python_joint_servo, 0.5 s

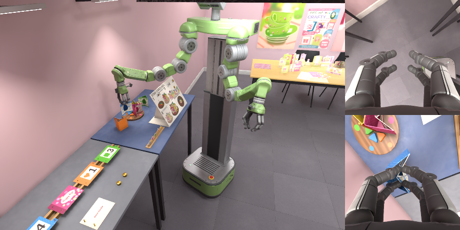R joints 25 28 37 45 123 143 12, 572 -432 211, -1 0 -100, 7 100 0, 0, tips 18 -9 145, 18 5 145, -18 5 145, -18 -10 145. L joints 62 -27 53 104 139 152 147, 319 462 234, 41 4 -91, -13 -99 -11, 25, tips 18 21 147, 18 -20 146, -18 -20 146, -18 20 146. Torso joints 832. Base. Camera 1331 814 952, -61 -59 -53, -68 74 -4
right.servo_j([0.445, 0.490, 0.648, 0.784, 2.153, 2.503, 0.213])
right.gripper.move(0.000)
right.move_thumb(0.018, -0.009, 0.145)
right.move_index(0.018, 0.005, 0.145)
right.move_middle(-0.018, 0.005, 0.145)
right.move_ring(-0.018, -0.010, 0.145)
left.servo_j([1.086, -0.468, 0.925, 1.815, 2.421, 2.651, 2.571])
left.gripper.move(0.025)
left.move_thumb(0.018, 0.021, 0.147)
left.move_index(0.018, -0.020, 0.146)
left.move_middle(-0.018, -0.020, 0.146)
left.move_ring(-0.018, 0.020, 0.146)
torso.move(0.832)
base.move(0.000, 0.000, 0.000)

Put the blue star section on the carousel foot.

right.servo_j([0.534, 0.575, 0.465, 0.874, 2.146, 2.503, 0.828])
right.move_thumb(0.018, -0.003, 0.142)
right.move_index(0.018, -0.004, 0.141)
right.move_middle(-0.018, -0.004, 0.140)
right.move_ring(-0.018, 0.000, 0.141)
left.move_index(0.018, -0.020, 0.147)
left.move_middle(-0.018, -0.020, 0.147)
left.move_ring(-0.018, 0.020, 0.147)
